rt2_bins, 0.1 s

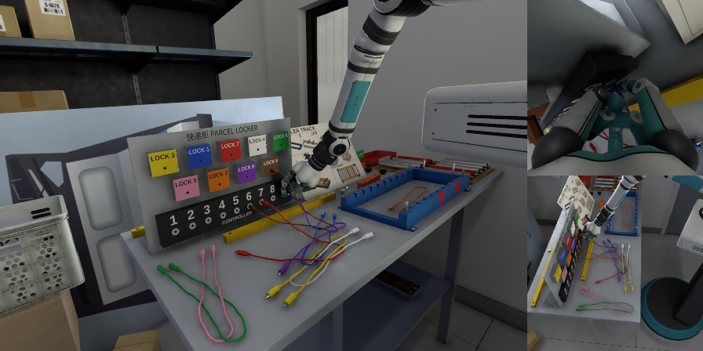R 734 209 60, 45 49 -74, -81 -13 -58, 24, tips 0 16 122, 12 2 145, -14 -20 77, 12 -15 99, -11 3 144. Base. Camera -133 502 386, 94 -23 -27, -25 -97 -7

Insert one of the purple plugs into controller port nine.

0 129 129 129 128 128 128 205 128 128 128 128 128 128 128 128 128 128 128 128 128 128 128 128 128 128
